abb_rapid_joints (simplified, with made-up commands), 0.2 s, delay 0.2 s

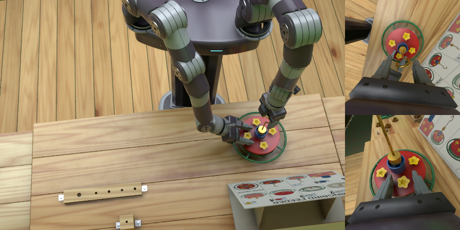R joints -42 76 53 36 117 47 17, 317 232 64, -6 81 -58, 100 7 0, 51. L joints 20 24 45 111 -42 -1 -42, 304 276 206, 1 -1 -100, 90 44 0, 56. Torso joints 961. Base. Camera 945 13 1589, -41 -5 -91, -9 100 -2
T_ROB_R: MoveAbsJ [-41.5,76.1,52.6,36.0,116.7,46.5,16.7], v10, fine, tool0;
T_ROB_R: g_MoveTo 51.5;
T_ROB_L: MoveAbsJ [20.4,24.3,45.4,111.0,-41.8,-1.4,-42.3], v10, fine, tool0;
T_ROB_L: g_MoveTo 55.8;
Set_torso [960.7];
Set_base [0.0,0.0,0.0];

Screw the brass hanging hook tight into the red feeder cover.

T_ROB_R: MoveAbsJ [-41.8,77.0,52.1,35.8,116.4,45.5,17.3], v30, fine, tool0;
T_ROB_L: MoveAbsJ [20.1,26.1,42.6,112.8,-16.6,-1.9,-16.1], v60, fine, tool0;
Set_base [-0.2,-0.1,0.0];
